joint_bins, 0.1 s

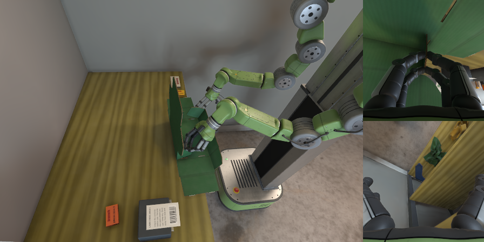R joints 21 -32 30 88 162 85 95, 369 -281 714, 27 2 -96, 76 61 23, 126, tips 18 -100 127, 18 102 129, -18 102 129, -18 -102 129. L joints -24 -14 33 83 -1 -87 -18, 549 103 851, 60 21 -78, -35 93 -2, 0, tips 19 12 145, 18 -1 146, -18 -1 144, -18 7 144. Torso joints 741. Base. Camera 679 528 1546, -13 -64 -76, -99 12 7

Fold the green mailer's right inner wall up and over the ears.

124 136 127 122 127 128 132 255 128 128 128 128 128 128 128 128 128 128 128 128 128 128 128 128 128 128 128 0 128 128 128 128 128 128 128 128 128 128 128 128 128 128 128 128
